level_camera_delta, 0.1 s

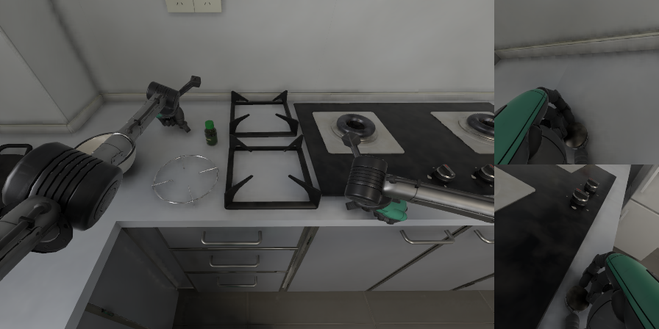R 294 442 287, 0 97 25, 100 -1 6, 23, tips 16 20 106, 16 73 108, 6 43 74, -10 40 66, -22 39 60. L -229 441 625, 20 96 17, 63 1 -78, 23, tips 17 -21 107, 17 -73 108, 6 -44 74, -10 -40 66, -21 -39 60. Base. Head 0 35. Camera 432, 0 71 70, 100 0 0

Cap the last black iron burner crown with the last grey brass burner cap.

R499499500500500500491t501508498i501492497m500500498r500500498l501500498 L500498499500500500486t501488496i501511495m500500497r500500497l500500498 E500500
